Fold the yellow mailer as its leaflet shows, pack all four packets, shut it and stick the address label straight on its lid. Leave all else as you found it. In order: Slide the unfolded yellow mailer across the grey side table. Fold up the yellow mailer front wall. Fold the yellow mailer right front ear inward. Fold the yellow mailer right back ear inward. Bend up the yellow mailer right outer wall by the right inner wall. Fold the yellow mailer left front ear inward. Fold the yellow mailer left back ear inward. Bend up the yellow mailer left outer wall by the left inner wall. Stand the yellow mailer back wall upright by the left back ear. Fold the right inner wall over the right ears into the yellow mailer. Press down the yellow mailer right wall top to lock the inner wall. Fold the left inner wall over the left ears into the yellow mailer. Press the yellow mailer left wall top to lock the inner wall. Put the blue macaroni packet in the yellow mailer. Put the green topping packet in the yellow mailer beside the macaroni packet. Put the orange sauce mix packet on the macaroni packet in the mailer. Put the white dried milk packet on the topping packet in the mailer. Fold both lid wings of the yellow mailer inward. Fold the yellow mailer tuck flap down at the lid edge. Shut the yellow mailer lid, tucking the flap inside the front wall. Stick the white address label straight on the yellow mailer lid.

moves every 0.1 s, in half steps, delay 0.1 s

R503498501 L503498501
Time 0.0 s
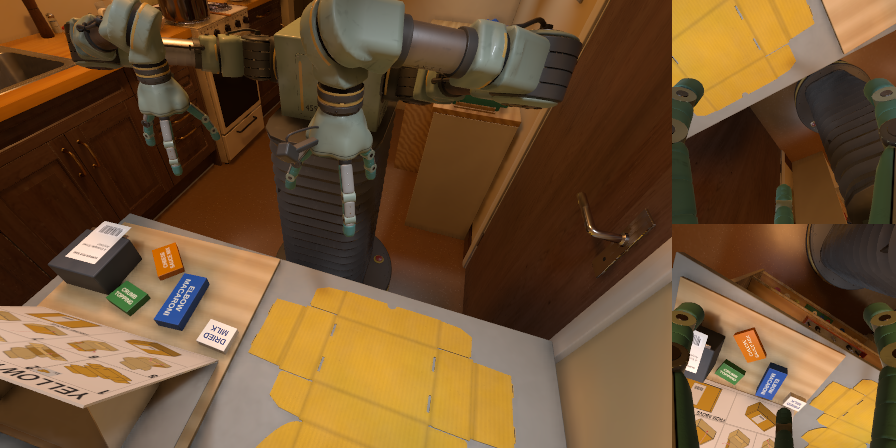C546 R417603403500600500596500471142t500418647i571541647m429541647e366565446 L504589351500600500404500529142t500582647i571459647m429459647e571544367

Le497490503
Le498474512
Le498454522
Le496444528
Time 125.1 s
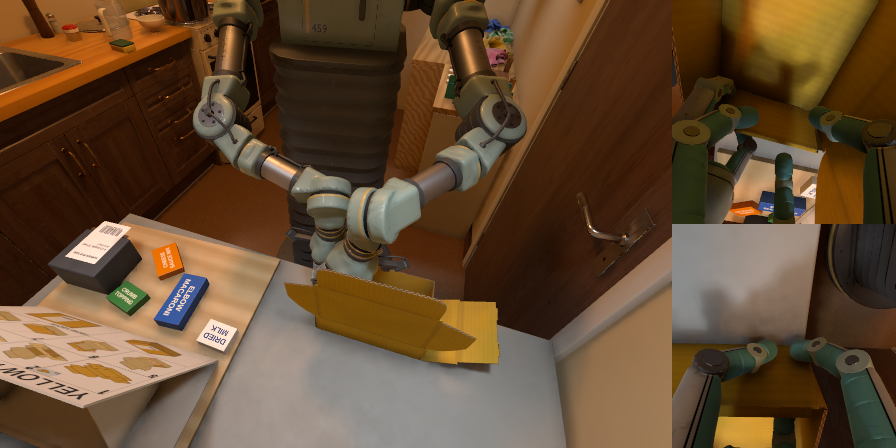C546 R503659358505600498572498570016t500485646i513508646m484509646e445587401 L506643338481598507550516415051t500533647i529483647m471483647e571574380

Rt500503499i497498499m503498499 L502510504
L502512504500496500500
L502514504500496500500
Rt500501500i499500500m502499499 L503514503500496500500
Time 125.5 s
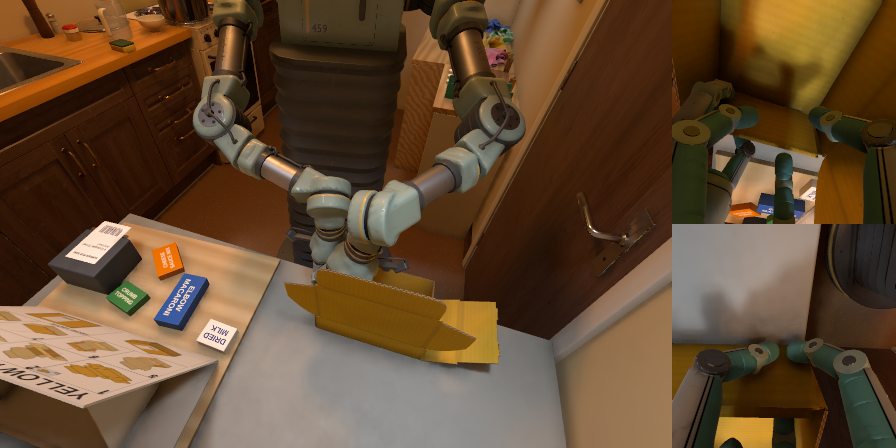C546 R503659358505600498572498570012t500486646i511506645m486508646e445587401 L507645338481598507551516416051t500533647i529483647m471483647e571575380

Rt500504498i496498498m505497497 L503514501500496500500
Rt500507497i492496496m509495496 L501514502
Rt500510495i488494493m514492493 L502518504
Rt500512493i485492490m518490489 L502522504m499501500
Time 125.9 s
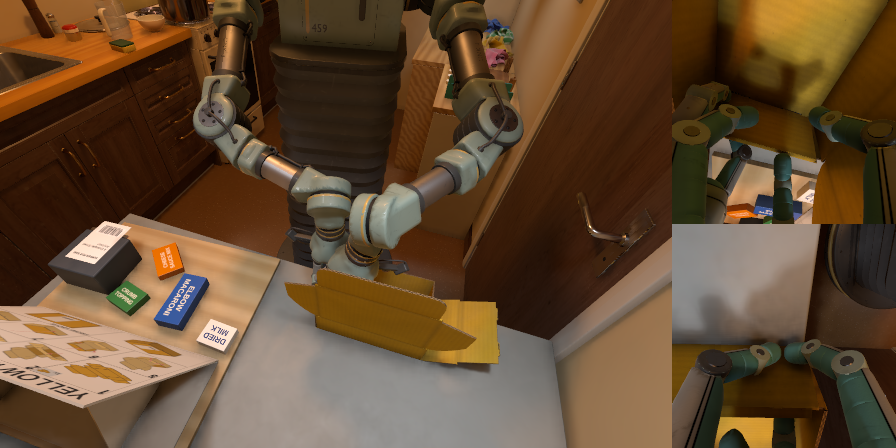C546 R503659358505600498572498570008t500489645i508503644m486508645e445587401 L507647338479598506553516417051t500533647i529483647m472482646e571576381

Rt500511494i487494492 L502524504m498502501
Rt500510495i489496493m516491490
Rt500509495
Ri490496494 Lm497503503
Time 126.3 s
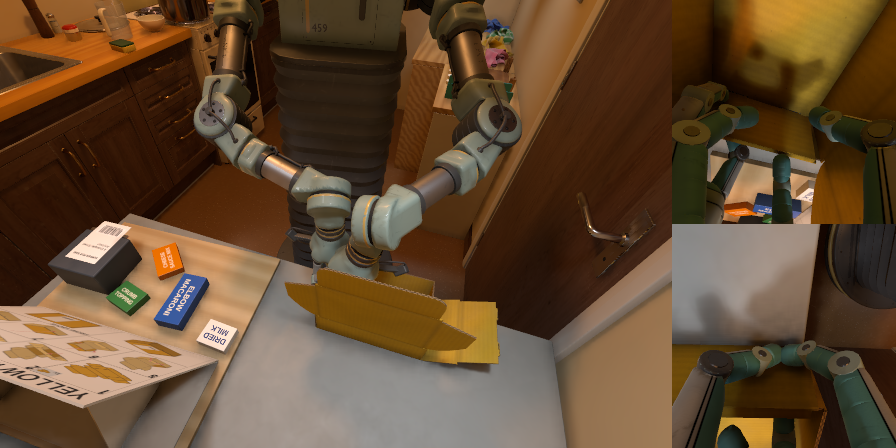C546 R503660358505600498572498570005t500490644i506501642m486508645e445587401 L507647338478597506552517417051t500533647i529483647m473481644e571577381

Rt500506497i493498496m512493493 L505520507m496504504
Rt500503498i496500498m509495495 L505522507
Rt500503499i497501499m508495496 L507522506m495504504
Rt500499500i502503501m505498498 L507524506
Rt500495502i507506503m501500500 L509524505m494505504
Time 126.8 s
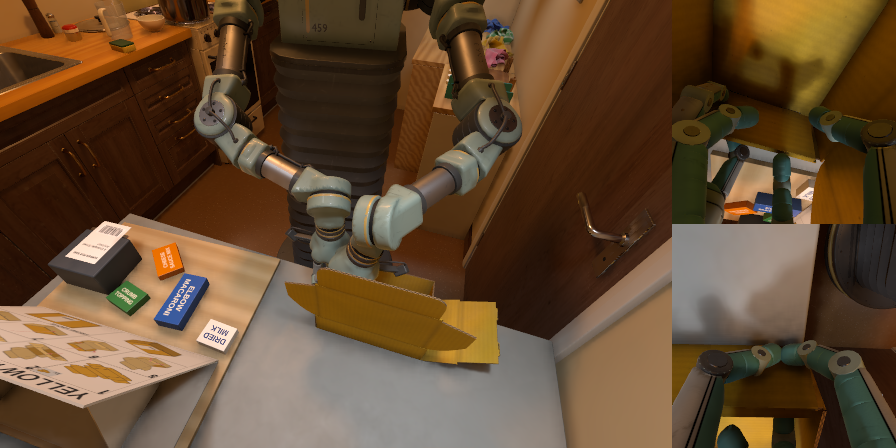C546 R503660358505600498572498570006t500490644i507502643m486508646e445587401 L507647338477597506552517416051t500533647i529483647m473482645e571577381

Rt500493502i508507504m499501501 Lm494505504
Rt500493502i507507504 L508526503
Rt500495501i504504502 L508528503m494506504
Rt500499500i501501500
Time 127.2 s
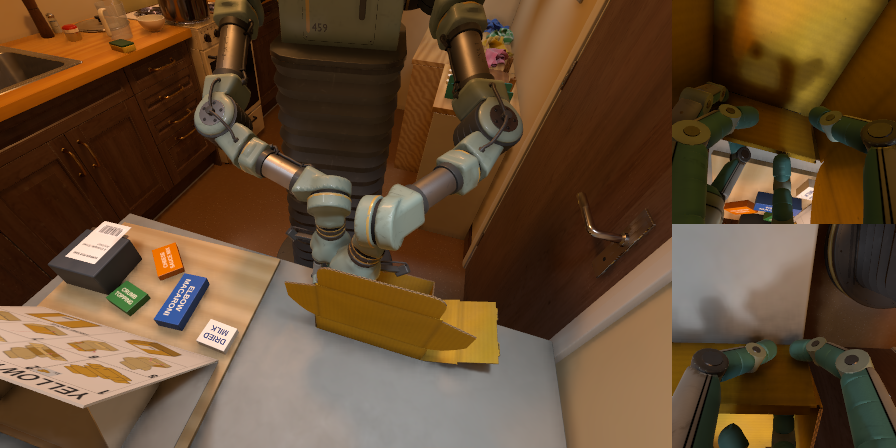C546 R503659359505600498572498570017t500483646i514508646m485508647e445587401 L507647338477597506552517416052t500533647i529483647m471481646e571577381

Lm494507504
Lm494508503
hold
Lm494509503
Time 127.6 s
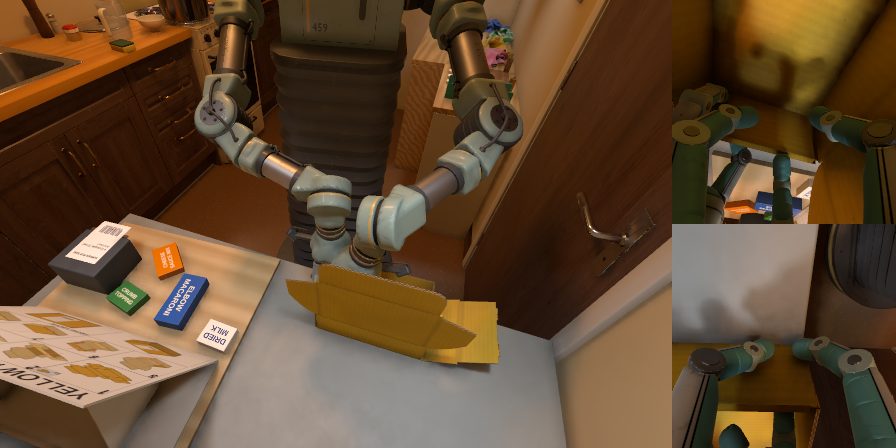C546 R503659359505600498572498570019t500482647i515509646m485509647e445587401 L507647338476597506552518416052t500533647i529483647m471481647e571577382

hold
Lm494510502
hold
Lm494510502
Lm494511502
hold
R499500498
R498500496 Lm494511502
hold
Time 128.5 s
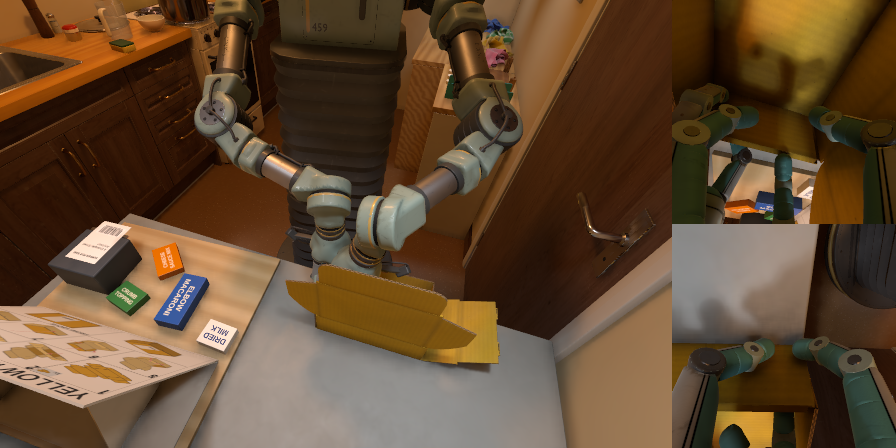C546 R503659359505600498572498570019t500482646i515509646m485509647e445587401 L507647338476597506552518416052t500533647i529483647m470482647e571577382

hold
Lm495511501
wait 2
L516500502e498500501
Rt500498500i503501500m498502500 L530474501t500501500
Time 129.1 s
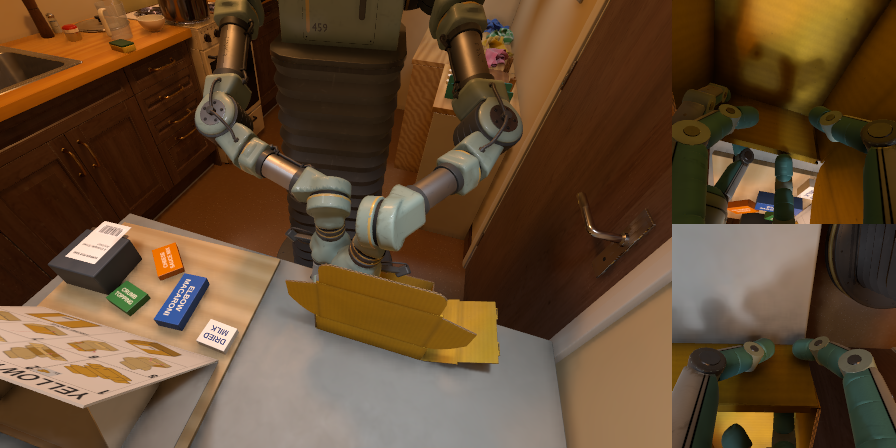C546 R503659358505600498572498570019t500482646i515509646m485509647e445587401 L507647338476597506551518416052t500533647i529483647m470483646e571577382

R498500496 L549454497501496491500
R498498494500498500500t500496500i504502500m496502500 L563438496501492493500t500502500i502499500m497508500
R497496493t500496500i503502500m496502500 L586436495501482493500t500502500m502494499
R495496489500496500500t500496500i503502500m496502500 L610446494501472491500t500502500i502499500m502491499
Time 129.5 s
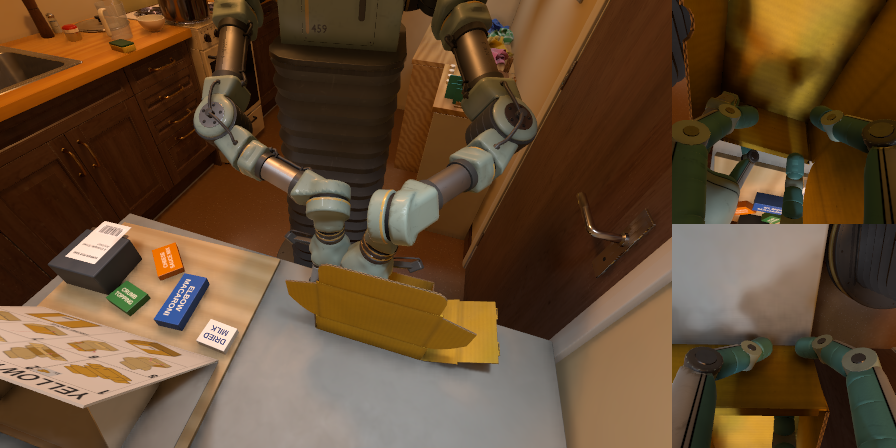C546 R503660357505600499571498570026t500479646i518510646m482510647e445586401 L514642337480598506554516418055t500535647i530483647m464493648e576575381

R493498483500498500500t500496500i504502500m496502500 L630462490503464490500t500503500i502499500m502490499
R492500475t500496500i504502500m496502500 L643472485502460488500i502499500m500493500
R492502469501502502500t500495500i505503500m496502500 L650478482504458488500t500503500i503498500m499495500
R489502463501504502500m497502500 L651480479504458488500t500503500i503498500m498497500
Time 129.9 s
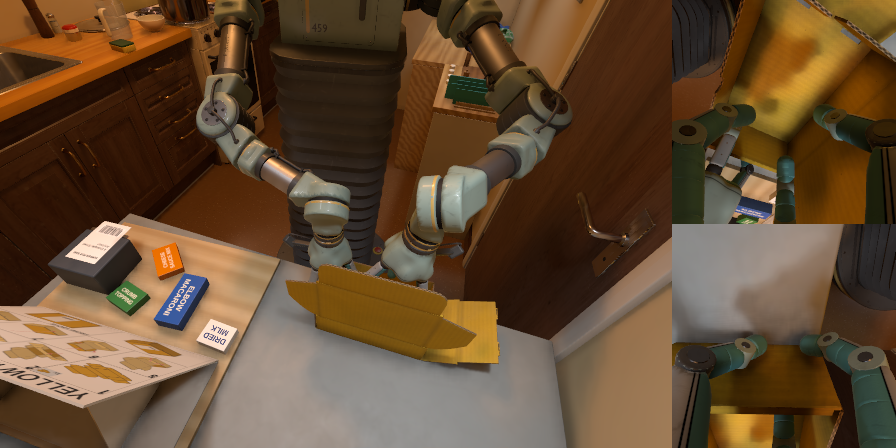C546 R502660355505600499571498571034t500474646i522512646m478513647e447586400 L531637336483598504567514427059t500538647i532482647m467483647e590570383

R489502461t500495500i504503500m496503500 L652480481503458490500t500503500i503498500
R489500463501504502500t500497500i503502500 L653478483503456490500t500503500i503498500m497498500
R491498473 L653478483502456488500t500503500i503498500
L653480483502456488500t500503500i503498500m497498500
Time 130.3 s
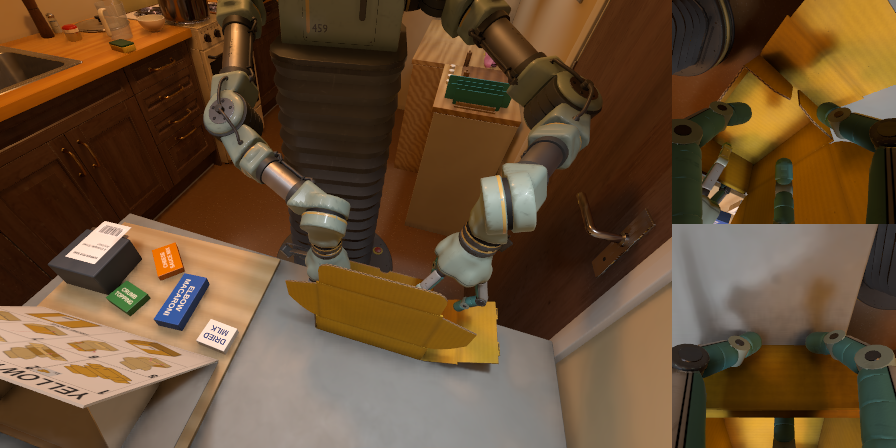C546 R501661348504600500572498569046t500469647i527516646m474516647e451584399 L557634332488599502583511446067t500541647i536479647m464479647e603566388

Rm499500500 L650484480502458488500t500503500i503498500m497498500
L644494476503460490500i502499500
L630518464503468492500
L611544455
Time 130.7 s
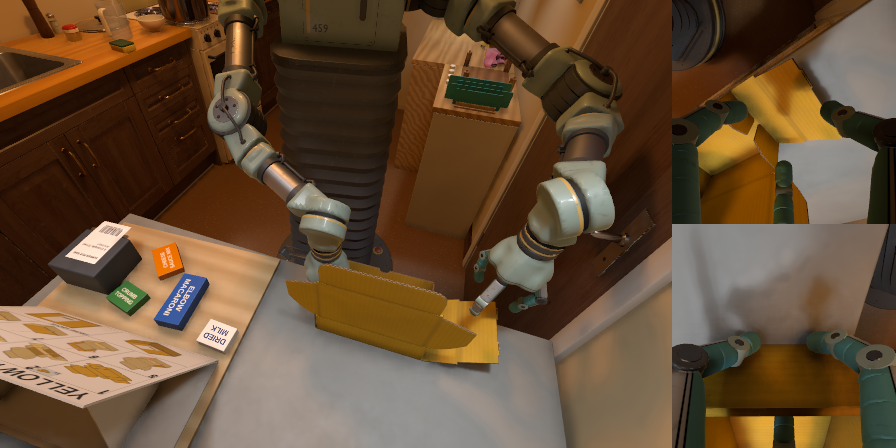C546 R501661346503600500572498569047t500469647i527516646m473516647e453583398 L579632329493600502594507465073t500544647i538478647m462478647e611562392

L585570454
L560586462
R497498503 L532592478
L514590492
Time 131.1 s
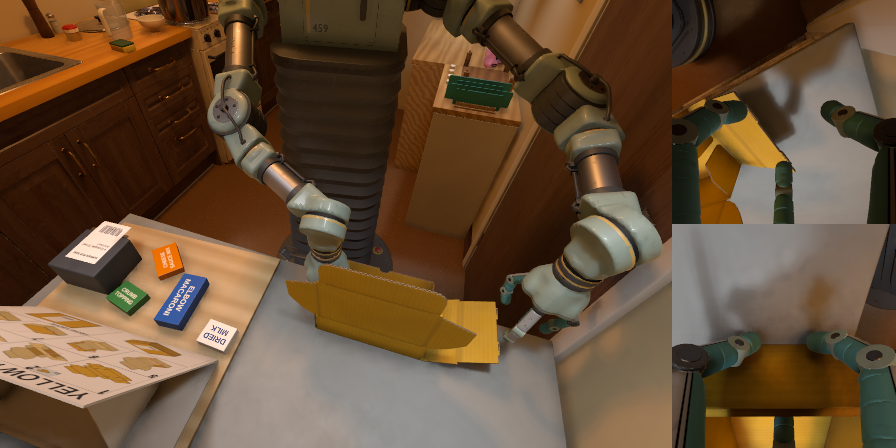C546 R501661346503600500572498569047t500469647i527516646m473516647e453583398 L593642321494600503596507471074t500545647i538478647m461477647e606565389

L504566500
hold
hold
hold
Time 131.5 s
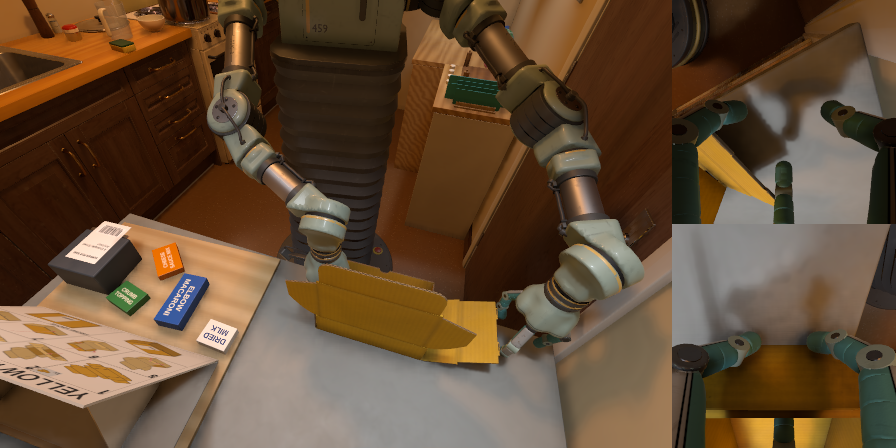C546 R500661346503600499572498569047t500469647i527516646m473516647e453583398 L594653320494600502596506471074t500545647i538478647m461477647e597570387

hold
hold
L496496506499500498500
hold
R498494505
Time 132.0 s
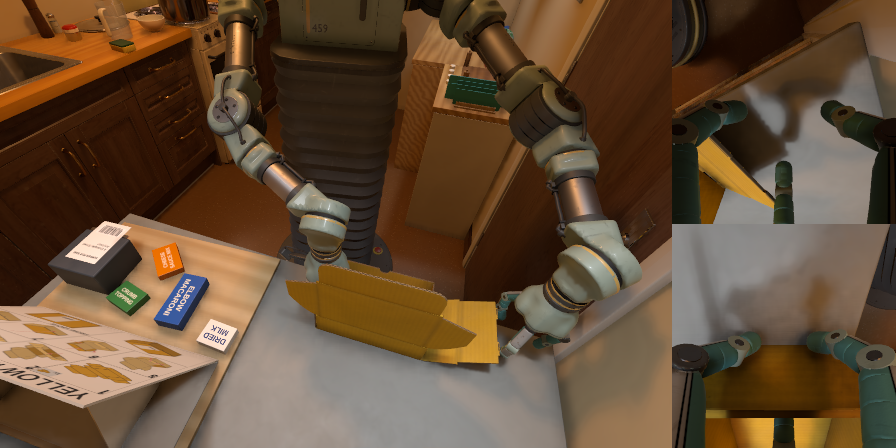C546 R501661346503600500572498569047t500469647i527516646m473516647e453583398 L594653320495600502596506471074t500545647i538478647m461477647e596570386

hold
hold
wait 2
R499504503 L492496507
R501512502 L485494511499498503500
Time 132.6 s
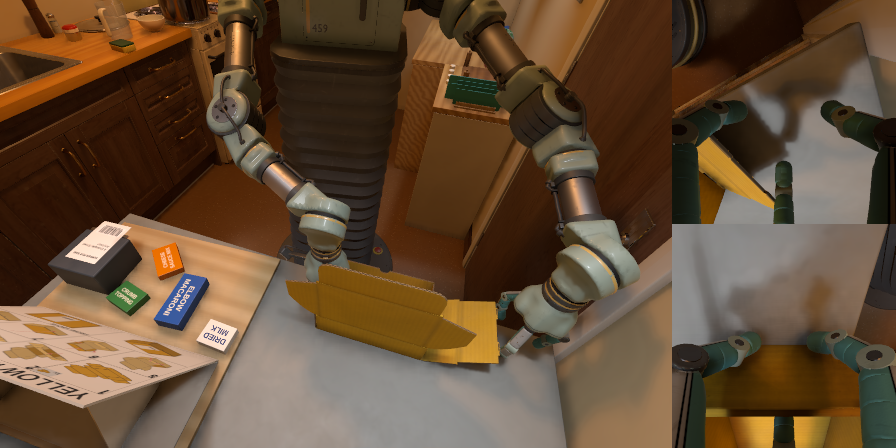C546 R500661347503600500572498569047t500469647i527516646m473516647e453583398 L594653320495600502596505471074t500545647i538478647m461477647e597570387

R502520504 L475480512500498504500
R502522504 L466464516501498508500
R502516504 L457452517504500509500
L452448520505500511500
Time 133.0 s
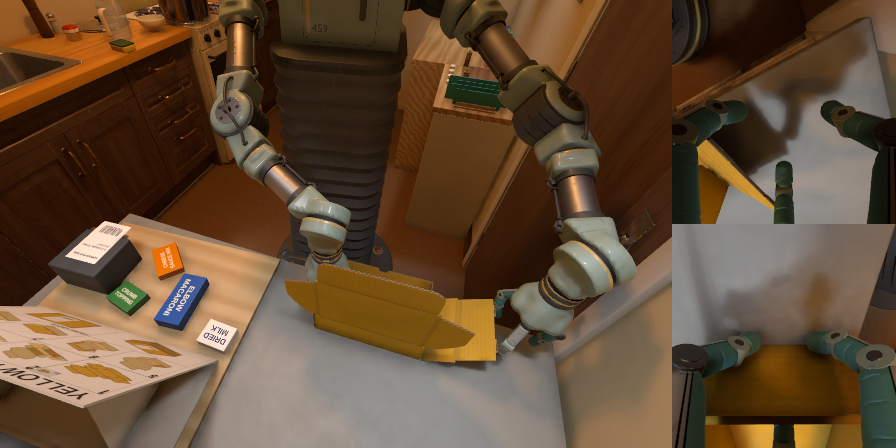C546 R501662346503600499572498569046t500469647i527516646m473515646e455584399 L592652321494600502596506472074t500545647i538478647m461478647e599570388

L443454519505502513500
Rm497501502 L437460519505500517500
L430470520506500521500
Rm497502502 L426476524509500527500
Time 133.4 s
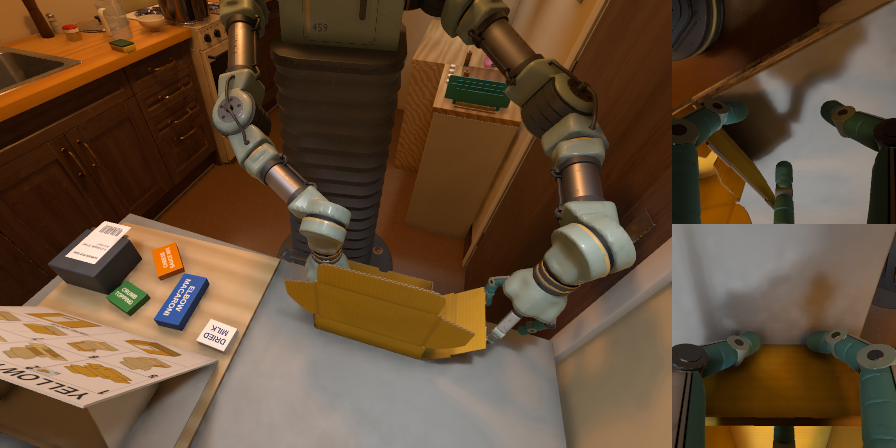C546 R501663346504600499572498569046t500468646i528516646m474515645e455584399 L584645324487599504595513472074t500545647i538478647m461478647e603568389

Ri499500501m496502503 L424480525511500532500m500500499
L421482524511500539500
Rm495502503 L420484522512500540500
L420488520511500539500
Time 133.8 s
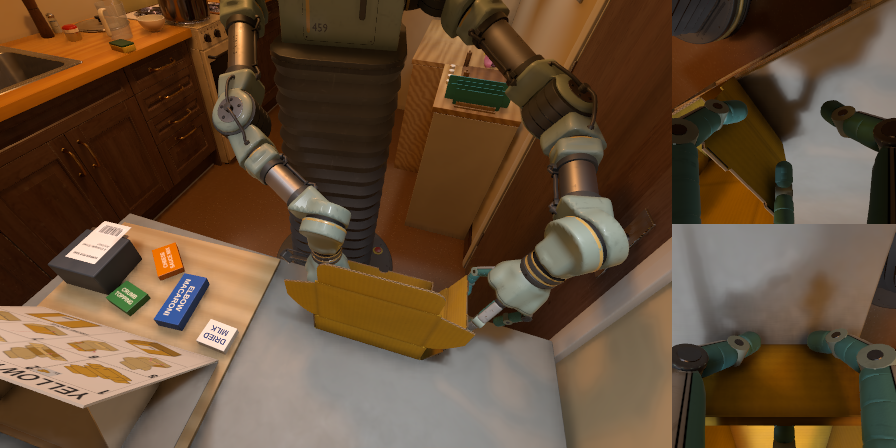C546 R501663346504600499572498569046t500468646i528516646m475515645e455583399 L572642327472596508592529473073t500545647i539478647m461478646e603569390

Rm494502503 L417492519509500533500
L418498516507500523500m500500501
Rt500500501i498501501m493503504 L424506516e470528499
L432512513501500502500i500498500
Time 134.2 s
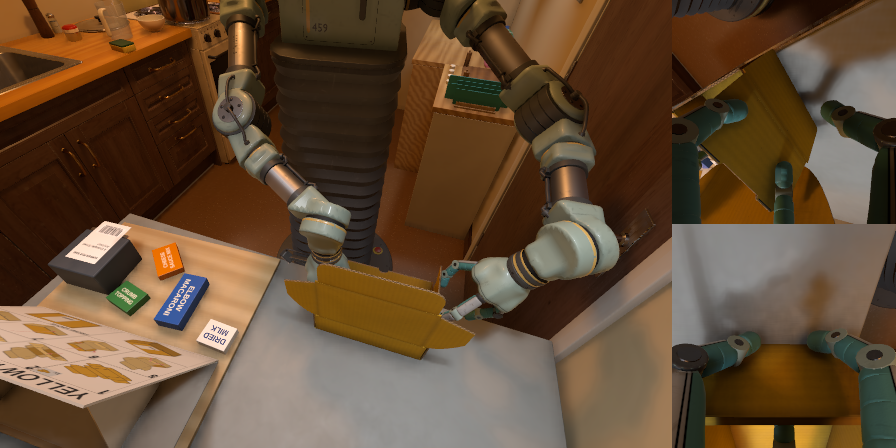C546 R501663346504600499572498569046t500468646i528516647m475515646e455583399 L560640330456589513585546475073t500545647i539479647m461478646e601572390

L440520512498500494500
Ri498501500m492504503 L450528510495500489500i500496500m499498500
Rm491504503 L458530508493500477500i500496500m499497500
L466534507489500463500m498497500
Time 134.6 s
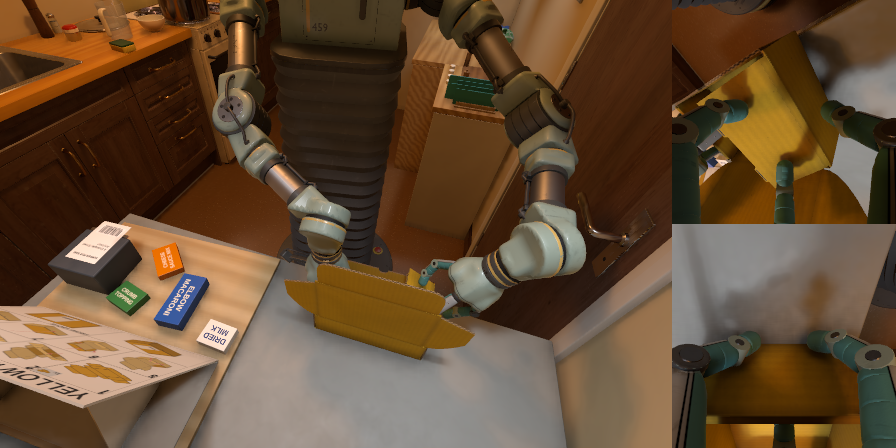C546 R501662346504600499572498569046t500468647i528516647m475515646e455583399 L552642331455588513585547475072t500545647i539479647m462479647e597576390

Rt500500499m491504503 L471534508486500454500
Rm490504503 L475536508485500448500i500501500
L481538506484500446500
L486538503484500446500t500498500i498503500m502501500
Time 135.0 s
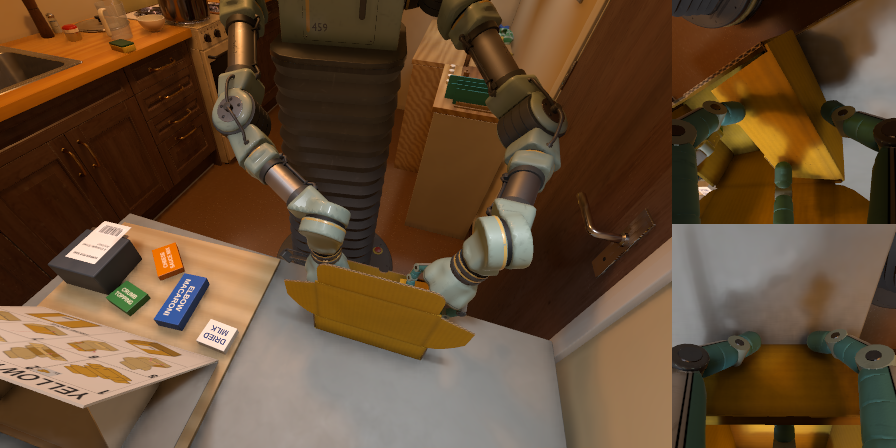C546 R501662346504600499572498569046t500468647i528516647m474515646e455583399 L547647332471595509591530473075t500545647i539476647m461477646e594577389

Rm489504503 L490538502482500447500t500496499i495504499m505504499
L494538502482500447500t500490498i489507498m512508498e442492474
L500532500485500452500t500482496i479513494m521513494e443486471
Ri498500500m489504504 L504526498487500458500t500475493i471517489m529517489e447480472
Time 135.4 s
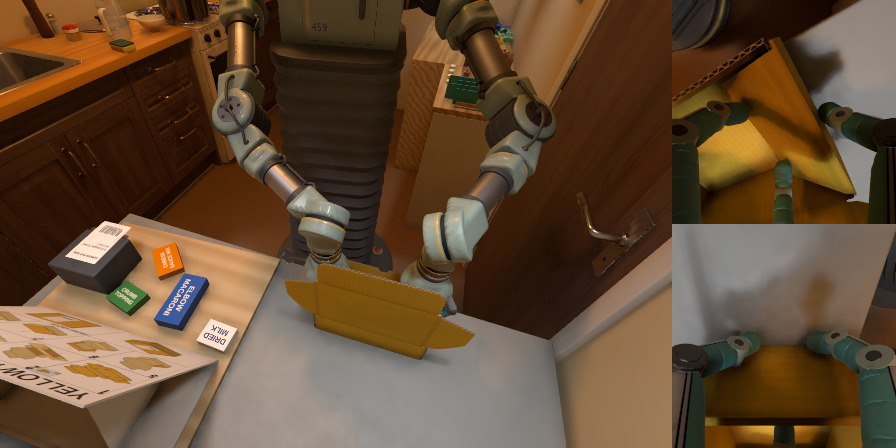C546 R501663346504600499572497569046t500468646i527516647m474515646e455583399 L546653333498600501596502472069t500542646i537479646m463478646e587577386

L504520500491500467500t500478493m523514490e452484477
Rm488505504 L503516501494500474500t500478493i485510494m515510494e458488482
L499514503495502483500t500484496i497503501m503503501e466492486
Ri498501499m487505504 L501512502497502486500t500489498i504499504m496499505e474492489
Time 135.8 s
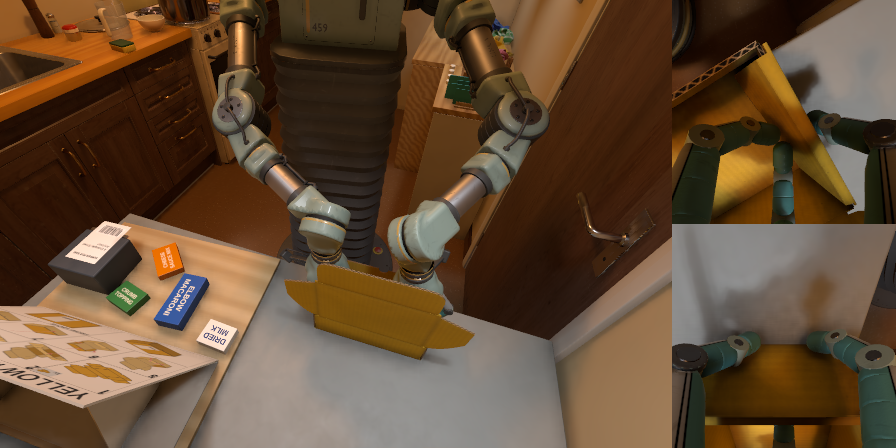C546 R501663346504600499572498569046t500468646i527516647m474515646e455583399 L548657332520598494594479473020t500530644i510493637m490493637e581574382

Rt500500501 L503512501t500491499i508498505m492497506e479496491
Rm487506504 L506512500500500494500i507499504m493499504e482496494
Ri499500500 L508510499500500496500t500489497i505500503m495501503
Rm486506504 L511510500t500488496i501503501m499503500
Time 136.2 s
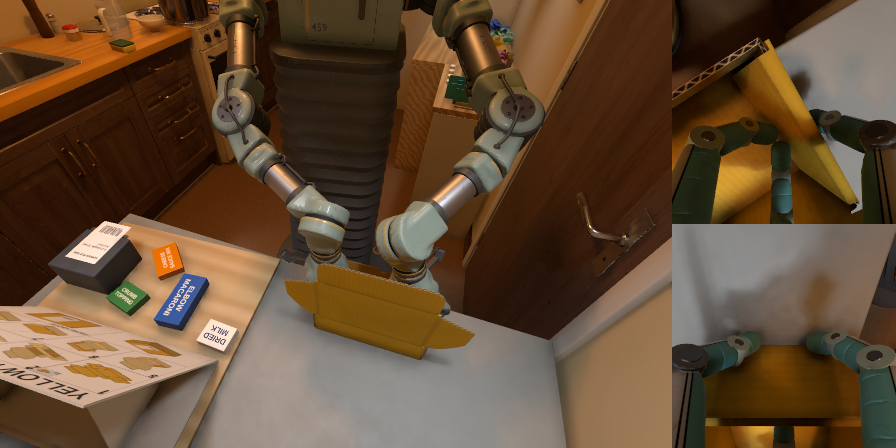C546 R501663346505600499572498569046t500468647i527516646m474515646e455584399 L548658332528596491592471473022t500529646i510491639m490490640e578572380

L511510500t500481492i493508496m506508496
L511510500t500480491i491509494m509510494
Rt500499500 L513510499t500479490i490510493m510510493
Ri500499500 Lt500476490i488512493m513512492
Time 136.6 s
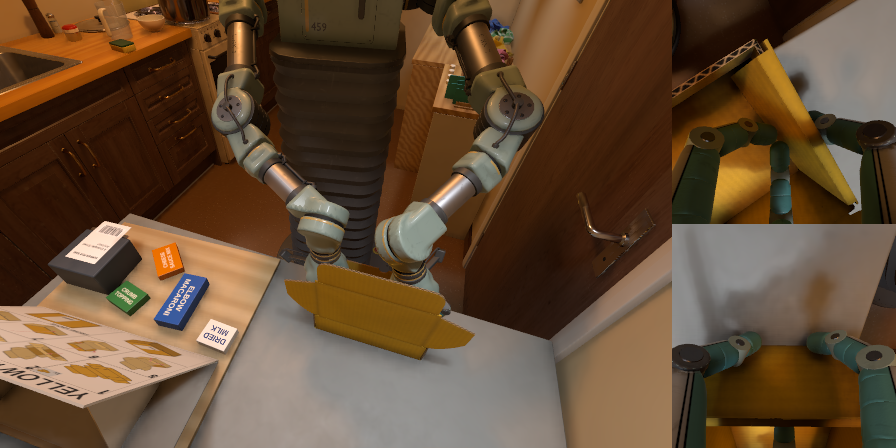C546 R501663346505600498572498569046t500469647i527516646m473516646e455583399 L549658331529595491591469473020t500526645i509490639m491490640e578571380

Rm485505504 L511510500501500502500
L511510500502500506500
L509512501504500509500
Rm485506504 L505512502505500513500
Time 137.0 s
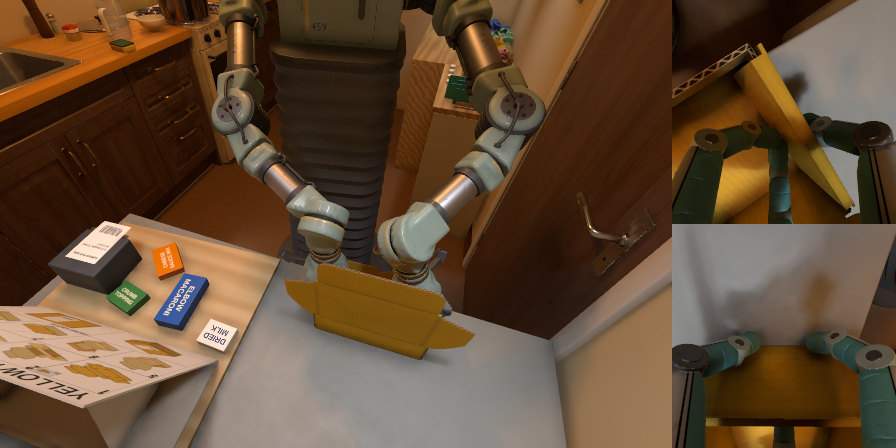C546 R501663346505600498572498569046t500468647i527515646m473516646e455583399 L550658331529595491592470473013t500522644i506491638m494491639e579571380

L502514504t500479491i488511493m512511492
Rm484506504 L498516505
Lt500482492i488508493
Rt500500499i500501500 Li488508492m512508491
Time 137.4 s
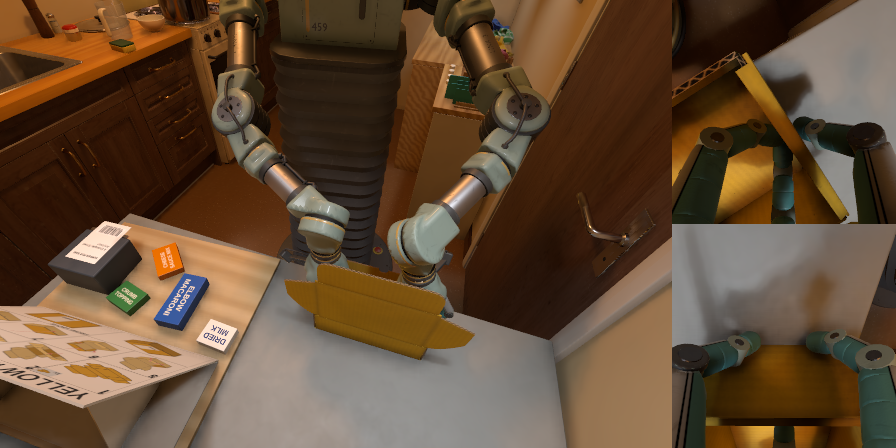C546 R501663346505600499572498569046t500468647i527515646m474515646e455583399 L551658331525597492593474473005t500517643i505496638m494495639e581571381

Rm483506504 Lm513508491
Lt500481490
hold
Rm483507504
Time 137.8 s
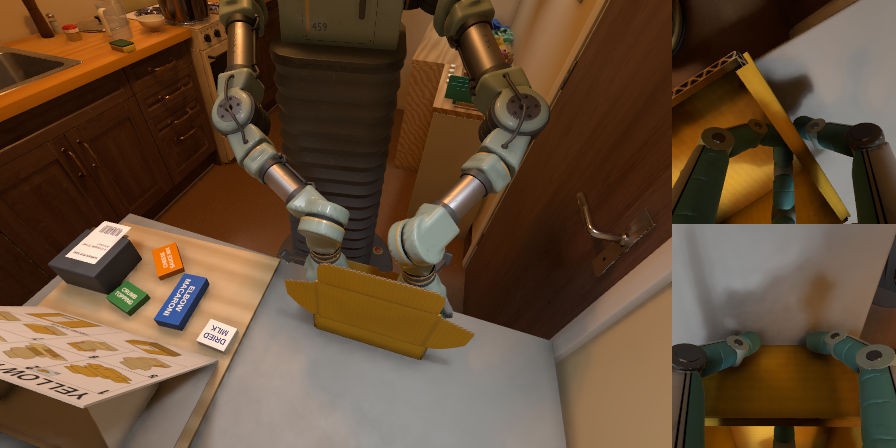C546 R501663346505600499572498569046t500468646i527516646m474515646e455583399 L551659331524597492593475473005t500517644i505496639m494496639e581572381

Rm482507504
hold
Ri501500500
L495510504
Rm481507504 L495508504
L495506504
L495500504t500483492i490507494m511507493
L495488504t500486493i494505496m507505495
L495472504t500487494i495504497m506504496
Rt500500501m480507504 L495450504t500491496i499502500m502502499
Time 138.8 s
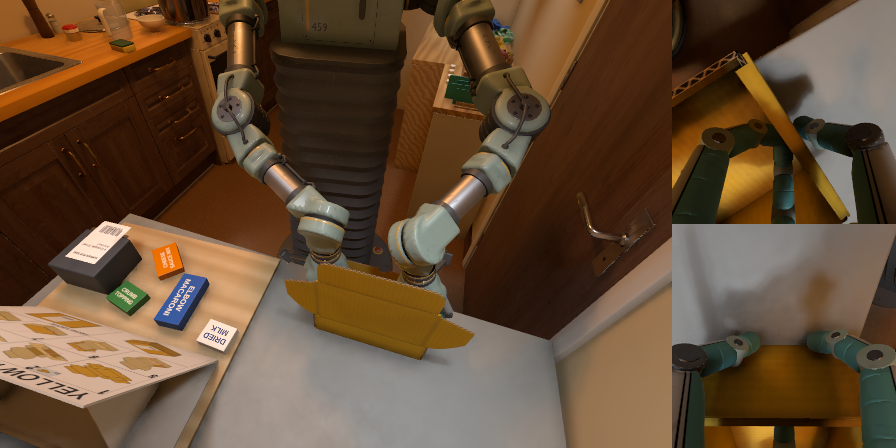C546 R501663346505600499572497569047t500468646i528516646m474516646e455583399 L551658331524597492593475473005t500517644i505496639m494496640e581571381

Ri499500500m489503504 L495426504t500501500i509496504m492496504
Rt500503499i494497498m501498500 L497416503t500508502i516492506m485492506
Rt500505498i493496498m504497499 L501418502502500504500i515493505
Rt500503499i495498499 L508434499506500515500t500508501i511494503m489494503
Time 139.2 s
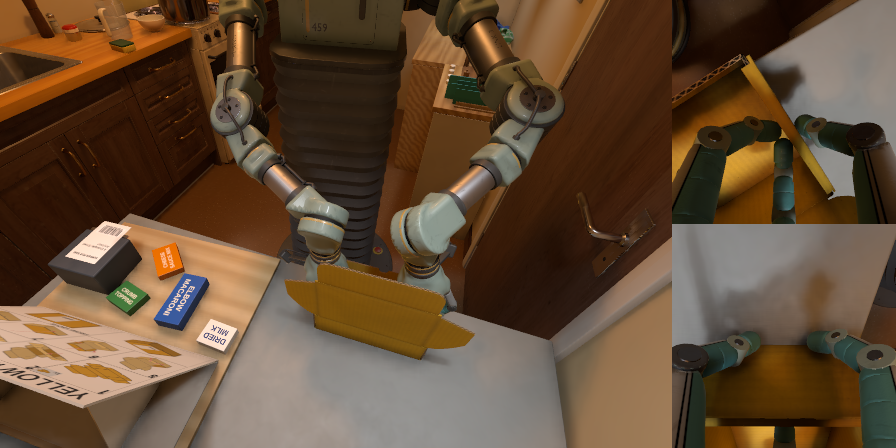C546 R501663346505600499572497569046t500468647i527515646m474516646e455584399 L550650331523597493593475473018t500521645i512493643m487492643e584566380

L516452496510500529500i506497502
Rt500504499i495499499m505496500 L522472495513500542500t500502500m496498501
Ri495498499 L526486494515500548500t500501500i503498500
L529498492515500552500i502499500m498499500
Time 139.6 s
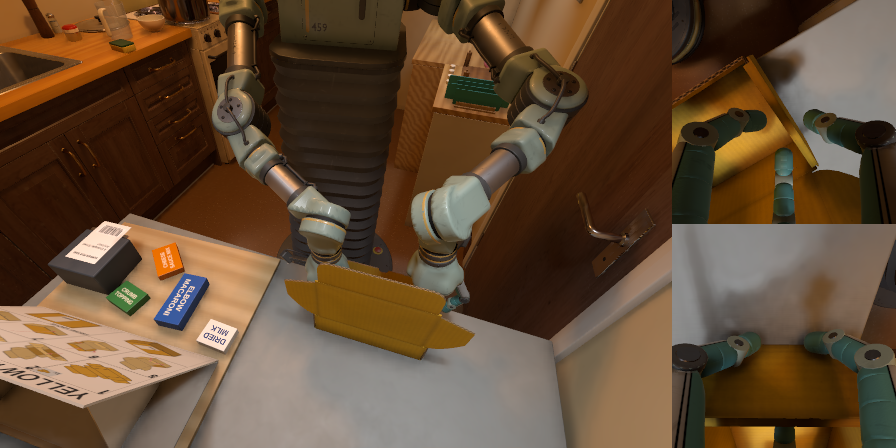C546 R501663346504600499572498569044t500469646i526514646m475515645e455583399 L551643331516599495595483472038t500528646i523487646m477487646e591562381

L527502491514500550500
L521502494511500537500
hold
R496512506501500502500 L504498498502500510500
